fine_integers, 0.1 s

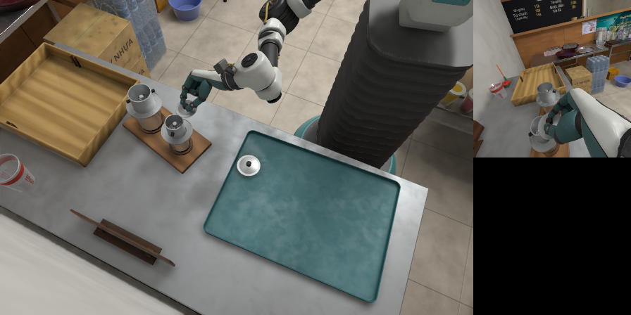R 403 -629 207, 56 -48 -68, -65 -76 0, 3, tips 15 34 124, 16 59 125, 7 45 63, -10 42 56, -22 42 51. Base. Camera 902 -380 943, -44 -10 -89, -21 98 0
40325,-62866,20713,24857,-9221,10824,321,1529,3409,12422,1564,5949,12514,688,4510,6333,-1016,4247,5614,-2206,4195,5108,0,0,0

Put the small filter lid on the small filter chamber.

39917,-63217,20037,24732,-9418,10726,0,1643,4809,11914,1775,4590,12041,685,4509,6319,-1024,4260,5580,-2169,4203,5123,1,10,0
